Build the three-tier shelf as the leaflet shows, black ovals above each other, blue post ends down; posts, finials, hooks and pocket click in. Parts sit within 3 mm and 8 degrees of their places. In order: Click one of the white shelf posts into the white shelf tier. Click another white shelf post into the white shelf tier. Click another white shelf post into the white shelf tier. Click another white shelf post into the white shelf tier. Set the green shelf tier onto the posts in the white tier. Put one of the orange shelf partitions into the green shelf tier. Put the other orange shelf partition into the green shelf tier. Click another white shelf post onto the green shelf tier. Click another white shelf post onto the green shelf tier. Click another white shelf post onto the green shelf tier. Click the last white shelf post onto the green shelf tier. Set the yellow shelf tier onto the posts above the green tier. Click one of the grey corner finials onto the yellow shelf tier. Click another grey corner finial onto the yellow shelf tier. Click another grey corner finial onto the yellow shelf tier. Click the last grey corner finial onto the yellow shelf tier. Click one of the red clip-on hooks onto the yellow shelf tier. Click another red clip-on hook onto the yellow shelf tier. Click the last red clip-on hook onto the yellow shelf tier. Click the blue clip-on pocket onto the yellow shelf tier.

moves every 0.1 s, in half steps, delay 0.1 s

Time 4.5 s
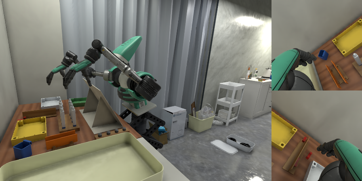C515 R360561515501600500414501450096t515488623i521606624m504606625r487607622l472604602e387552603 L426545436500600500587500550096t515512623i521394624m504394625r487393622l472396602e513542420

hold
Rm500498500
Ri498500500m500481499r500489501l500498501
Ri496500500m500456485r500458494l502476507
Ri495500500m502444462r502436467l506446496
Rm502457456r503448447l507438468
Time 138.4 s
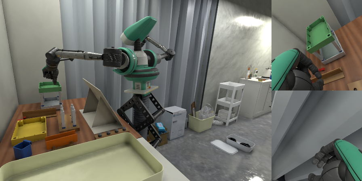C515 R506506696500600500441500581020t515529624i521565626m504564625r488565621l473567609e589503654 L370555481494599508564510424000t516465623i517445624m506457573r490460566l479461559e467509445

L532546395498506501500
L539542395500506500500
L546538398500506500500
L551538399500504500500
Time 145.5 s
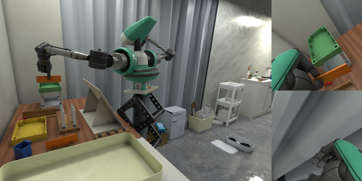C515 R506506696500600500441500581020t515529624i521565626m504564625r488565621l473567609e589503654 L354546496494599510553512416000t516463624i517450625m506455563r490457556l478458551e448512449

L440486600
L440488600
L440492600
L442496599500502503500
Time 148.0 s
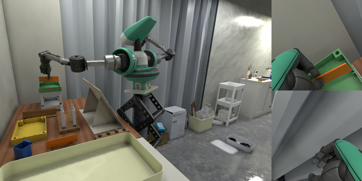C515 R506506696500600500441500581020t515529624i521565626m504564625r488565621l473567609e589503654 L318559558495600505553506415000t516463624i517450625m506455563r490457556l478458551e403522497

L495504511463490489500
L497504507470492492500
L499506506481494497500
L500508503490498500500
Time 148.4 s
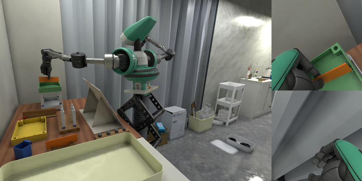C515 R505506696500600500441500581020t515529624i521565626m504564625r488565621l473567609e589503654 L317560559504598481558482420000t516463624i517450625m506455563r490457556l478458551e401518511

L500512500
L502512499
L503508500
L504504502
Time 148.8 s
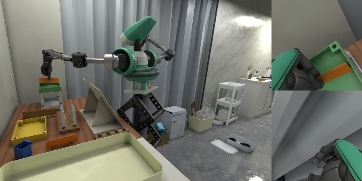C515 R506506696500600500441500581020t515529624i521565626m504564625r488565621l473567609e589503654 L317562559505597475559477422000t516463624i517449625m506455563r490457556l478458551e400518513

L504502502500500497500
hold
L500502500502498496500
L498504497504498495500
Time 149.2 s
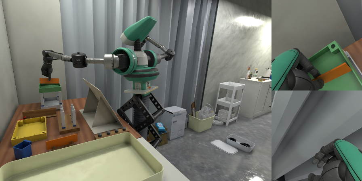C515 R506506696500600500441500581020t515529624i521565626m504564625r488565621l473567609e589503654 L318563560506597475558476422000t515463624i517449625m506455563r490457556l478458551e400518513

L498508497505498494500
L499506498504498495500
L497504500502498496500
L497504502
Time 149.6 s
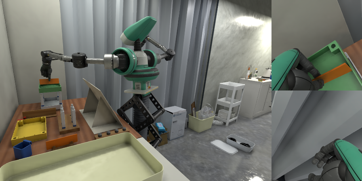C515 R505506696500600500441500581020t515529624i521565626m504564625r488565621l473567609e589503654 L318564559510597478559476423000t515462624i517449625m506455563r490457556l478458551e400519515

L495504503
L496504505
L495504506
L495504503503500500500
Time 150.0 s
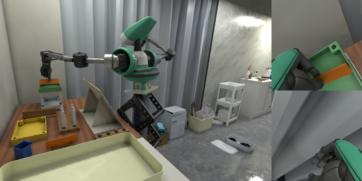C515 R506506696500600500441500581020t515529624i521565626m504564625r488565621l473567609e589503654 L317565560511597479559476423000t515463624i517450625m506455563r490457556l478458551e400518519

L497504502504500502500
L499500496509500506500
L504500492513500508500
L506500488518500509500
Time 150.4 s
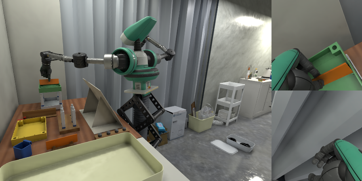C515 R506506696500600500441500581020t515529624i521565626m504564625r488565621l473567609e589503654 L316565561510598481559479422000t516463624i517450625m506455563r490457556l478458551e400519517

L506500488518500509500
L506500488520500511500
L506500488520500511500
L508500490516500509500
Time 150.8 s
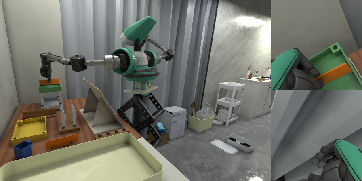C515 R505506696500600500441500581020t515529624i521565626m504564625r488565621l473567609e589503654 L317565559502600493560493420000t516463624i517449625m506455563r490457556l478458551e402523503

L504504492
L500504497504500502500
L500504500
hold
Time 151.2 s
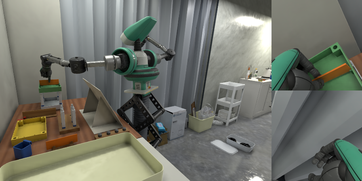C515 R506506696500600500441500581020t515529624i521565626m504564625r488565621l473567609e589503654 L318566558498600500560501420000t516463624i517449625m506455563r490457556l478458551e404525496

hold
hold
hold
hold
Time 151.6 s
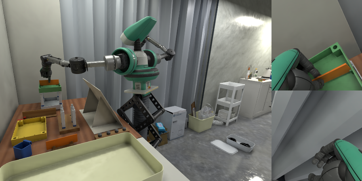C515 R506506696500600500441500581020t515529624i521565626m504564625r488565621l473567609e589503654 L318566558498600501560502420000t516463624i517449625m506455563r490457556l478458551e404525496

hold
L503500500
hold
hold
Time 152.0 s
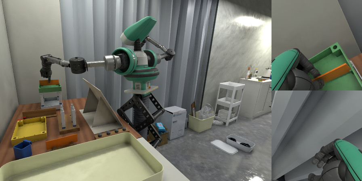C515 R505506696500600500441500581020t515529624i521565626m504564625r488565621l473567609e589503654 L318566558498600501560502420000t516463624i517449625m506455563r490457556l478458551e404525496

hold
L500506500500500497500
L500512500499500496500
L500516500498502497500
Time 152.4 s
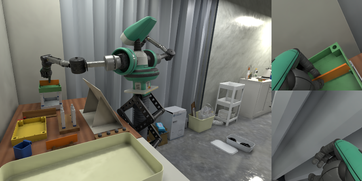C515 R506506696500600500441500581020t515529624i521565626m504564625r488565621l473567609e589503654 L318567558499600501560501420000t516462624i517449625m506455563r490457556l478458551e404526496

L500518500498502497500
L500518500498500497500
L500516500499500496500e497496509
hold
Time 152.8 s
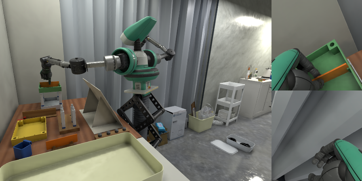C515 R505506696500600500441500581020t515529624i521565626m504564625r488565621l473567609e589503654 L318570558501600500560499420000t516462624i517449625m506455563r490457556l478458551e403527498

L503502500499500498500
hold
hold
hold
Lt501494499i500502500
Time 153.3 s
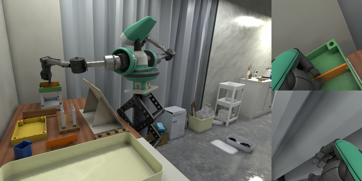C515 R505506696500600500441500581020t515529624i521565626m504564625r488565621l473567609e589503654 L318571558503600499560498420000t515462624i517449625m506455563r490457556l478458551e403526499

L500502500t500499500i500499500
Lt500501500i500499500
Lt500503500i500499500
Li500499501
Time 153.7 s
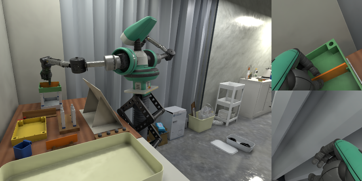C515 R506506696500600500441500581020t515529624i521565626m504564625r488565621l473567609e589503654 L318571558503600499560497420000t515463624i516447626m506455563r490457556l478458551e403526499

L500500500t501503500i500498501
Lt501508500i499490500m500501504r500501502l500501503
Lt500511500i498487500m500501506r500502506
Lt500508500i499489499r500501505l501502506
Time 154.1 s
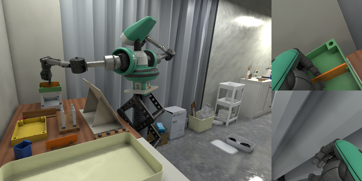C515 R506506696500600500441500581020t515529624i521565626m504564625r488565621l473567609e589503654 L318572558503600499560497420004t516468624i516442627m506456565r490458557l478459552e403526499

Lt499502500i499495499r500501503
Lt500498500m500500502r500500502l500500503
Lm500500502r500500502l500500502
Lm500500502r500500502l500500502
Lm500500502r500500502
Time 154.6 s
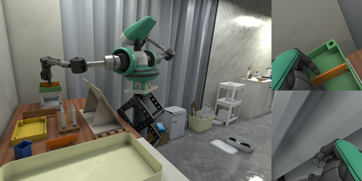C515 R505506696500600500441500581020t515529624i521565626m504564625r488565621l473567609e589503654 L318572558503600499560498420012t515472624i515434626m506456570r490459563l478460558e403526499

Lm500500502r500500502
Lm500500502l501500501
Lm500500502r500501501
L500496500m500500502r500501501
L500474500m500500502
L502450499t500498500i500503500
L512446489t500496499i501505499
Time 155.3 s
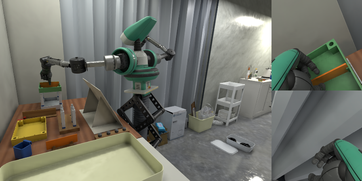C515 R505506696500600500441500581020t515529624i521565626m504564625r488565621l473567609e589503654 L318571558503600499560497420011t515472624i515434626m507457573r490460566l479461559e403525499

L525460473501500502500t501485496i502516495m500500498r500500498l500500498
L544474448t500499500i500503500m499500500r500500501l500501500
L559484427503502500500t501490497i502510497m500500499r500500499l500500499
L569490413t499506502i499493502m500500501r500500501l500500501
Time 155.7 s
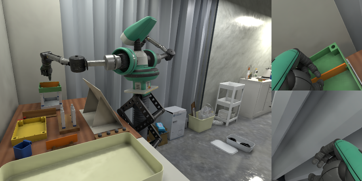C515 R505506696500600500441500581020t515529624i521565626m504564625r488565621l473567609e589503654 L323561553501600499560499420000t516462622i517445623m506457573r490460565l479461558e406523490

L573494408m500500501
L573498405502500499500
L571500406503500500500
L570502405503502500500
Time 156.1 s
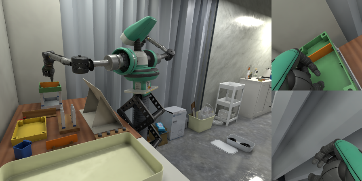C515 R506506696500600500441500581020t515529624i521565626m504564625r488565621l473567609e589503654 L337560535500600500559500419004t515467624i516439625m506457574r490460566l479461559e419521469

L567502404
L566504403502502499500t500501500
L566506403503500500500e593472448
L565508401
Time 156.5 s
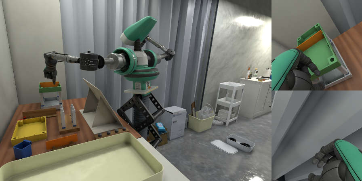C515 R506506696500600500441500581020t515529624i521565626m504564625r488565621l473567609e589503654 L351560516499600502558502419006t515468624i516439625m506457574r490460566l479461559e436515454

L564508402504502499500
L562512401
L562512401
L560514400501500502500
